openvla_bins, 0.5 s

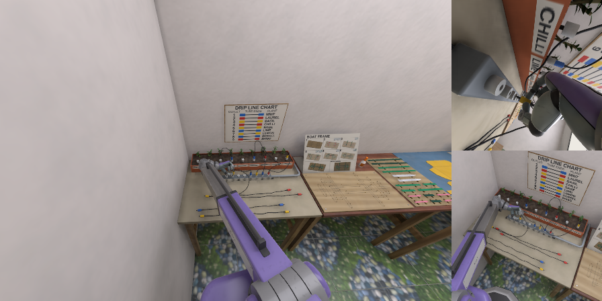R 61 164 1075, 80 59 -8, 45 -52 72, 0, tips 19 38 104, 19 60 106, 7 32 69, -8 28 62, -17 31 55. Base. Camera 893, 0 -76 -65

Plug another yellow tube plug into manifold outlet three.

124 129 127 124 140 114 0 128 128 128 128 128 128 128 128 128 128 128 128 128 128 128 128 128 128
